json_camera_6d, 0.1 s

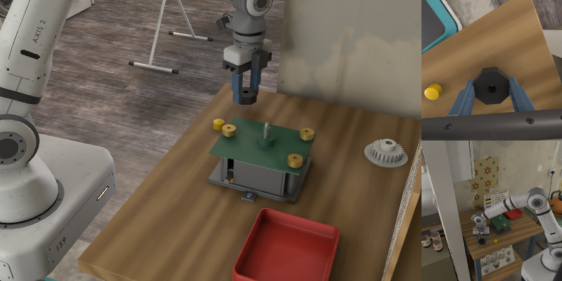R 81 -109 1070, -1 83 56, 72 -38 58, 47. Base. Camera 1412, 0 -83 -56
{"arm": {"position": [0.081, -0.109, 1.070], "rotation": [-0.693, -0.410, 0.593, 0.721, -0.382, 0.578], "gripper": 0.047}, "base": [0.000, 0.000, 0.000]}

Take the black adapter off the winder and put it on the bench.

{"arm": {"position": [0.080, -0.092, 1.084], "rotation": [-0.692, -0.412, 0.593, 0.722, -0.385, 0.575], "gripper": 0.038}, "base": [0.000, 0.000, 0.000]}
